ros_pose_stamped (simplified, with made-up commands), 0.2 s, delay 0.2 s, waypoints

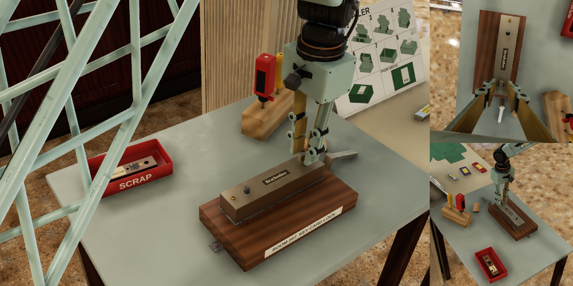R 823 385 135, 0 0 -100, -2 100 0, 33. Base. Camera 241 -161 778, 42 66 -63, 84 -54 0
pose: {position: {x: 0.8234, y: 0.3852, z: 0.1352}, orientation: {x: -0.012, y: 1.000, z: 0.000, w: 0.001}}
gripper: {position: 0.0335}
base: {forward: 0.0000, left: 0.0000, turn_left: 0.000}

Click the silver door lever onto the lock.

pose: {position: {x: 0.8322, y: 0.3868, z: 0.1568}, orientation: {x: -0.016, y: 1.000, z: 0.001, w: 0.000}}
gripper: {position: 0.0436}
base: {forward: 0.0000, left: 0.0004, turn_left: -0.001}
